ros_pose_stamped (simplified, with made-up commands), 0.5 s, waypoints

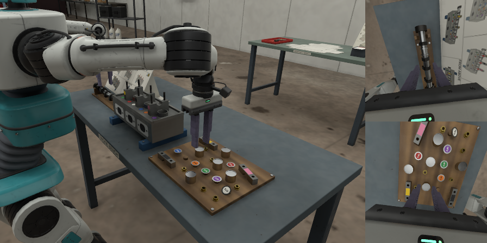R 426 -359 56, 0 0 -100, -99 14 0, 38. L 494 345 84, 0 0 -100, 99 -15 0, 45. Base. Camera -178 -865 504, 65 63 -43, 70 -71 1
right_pose: {position: {x: 0.4260, y: -0.3588, z: 0.0562}, orientation: {x: 0.654, y: -0.756, z: -0.001, w: 0.002}}
right_gripper: {position: 0.0378}
left_pose: {position: {x: 0.4940, y: 0.3454, z: 0.0842}, orientation: {x: 0.757, y: 0.654, z: -0.001, w: 0.001}}
left_gripper: {position: 0.0455}
base: {forward: 0.0000, left: 0.0000, turn_left: 0.000}

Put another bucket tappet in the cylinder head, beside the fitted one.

right_pose: {position: {x: 0.4258, y: -0.3559, z: 0.0300}, orientation: {x: 0.654, y: -0.757, z: 0.001, w: 0.002}}
left_pose: {position: {x: 0.4940, y: 0.3454, z: 0.0845}, orientation: {x: 0.757, y: 0.654, z: -0.001, w: 0.001}}
